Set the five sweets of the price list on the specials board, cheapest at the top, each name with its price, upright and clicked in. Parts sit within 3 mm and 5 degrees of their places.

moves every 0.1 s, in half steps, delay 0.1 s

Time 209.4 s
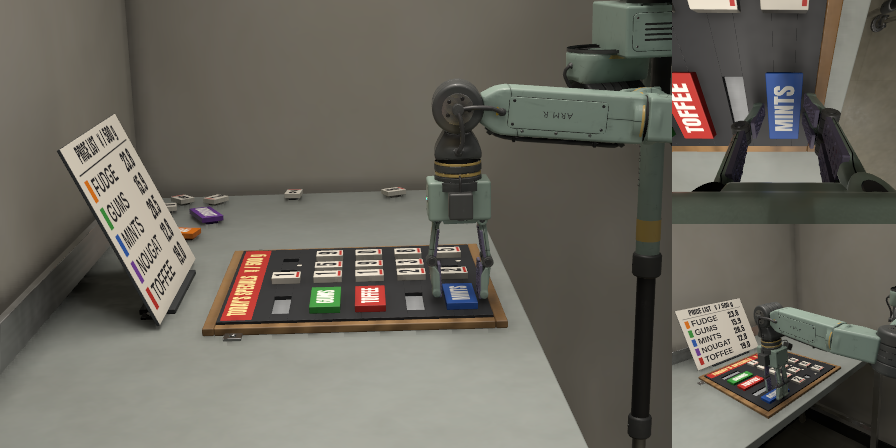C514 R542612620500600500600500498049e632560623

R497474536500488500493
R496476565500480500500
R494480592500472500500
R492486610500466500500e478482498
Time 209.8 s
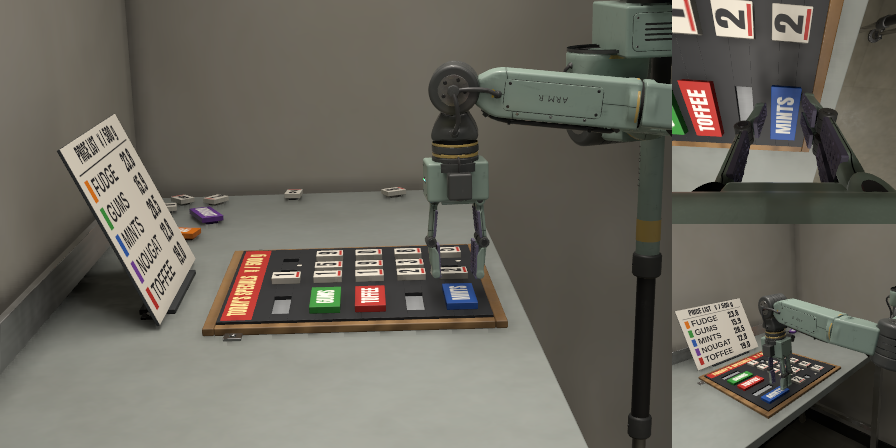C514 R542606628500600500600500507042e631556623

R492490619500464500500e467484497
R492494621502462501500e459478499
R492498621503462499500
R492500626503462499500
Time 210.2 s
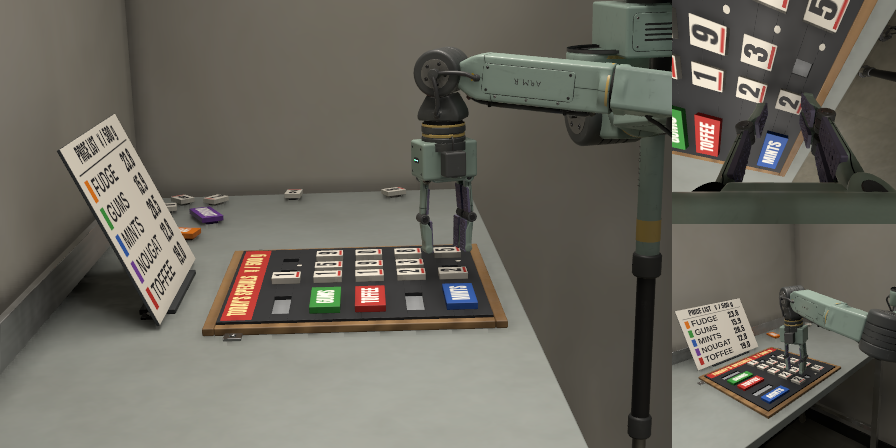C514 R540604653500600499595501532042e625552623

R491500628502462501500
R491500628502460501500
R492500626502460501500
R492500626502460501500
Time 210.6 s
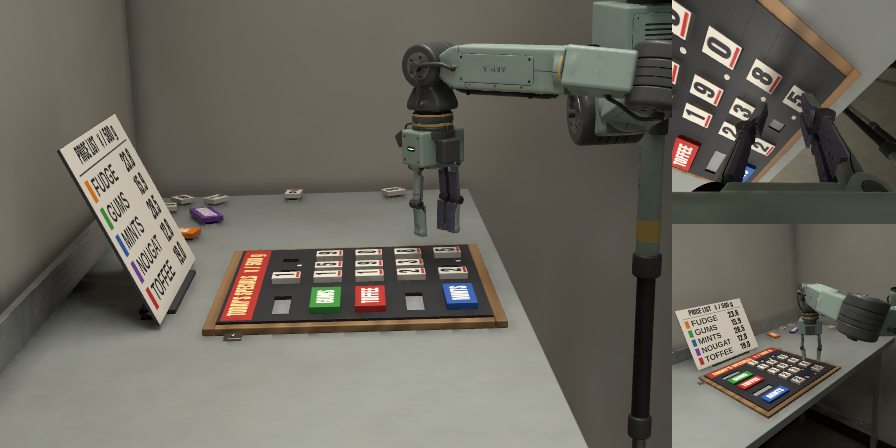C514 R538604679500600499582501557042e610544624

R490500625502462501500e388474531
R490500625503462499500e377492538
R489500627503462499500e369504547
R490500625502462501500e373502559
